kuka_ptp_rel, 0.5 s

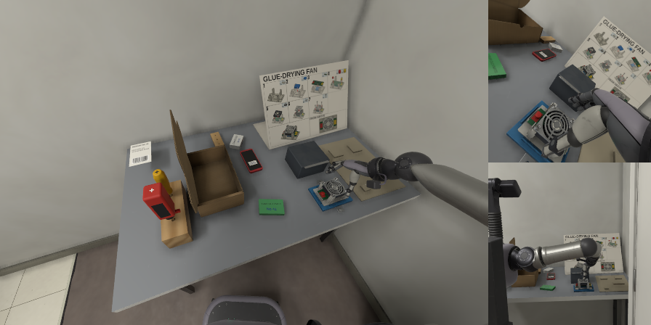R joints 144 74 18 99 -51 -37 -20, 486 -294 82, -10 23 -97, 92 39 0, 81, tips 13 -8 104, 18 86 105, 3 87 106, -10 87 102. Torso joints 718. Base. Head 2 50. Camera 128 1 587, 65 3 -76, 4 -100 0

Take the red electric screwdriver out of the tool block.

PTP_REL {A1 9.12, A2 -2.58, A3 0.99, A4 13.40, A5 -1.23, A6 -4.79, A7 1.50}
GRIP(62.0)
SET_thumb({thumb_x 0.1, thumb_y 5.6, thumb_z 0.3})
SET_index({index_x -0.1, index_y -1.7, index_z 0.3})
SET_middle({middle_x 0.0, middle_y -2.8, middle_z -0.2})
SET_ring({ring_x 0.0, ring_y -1.4, ring_z 0.4})
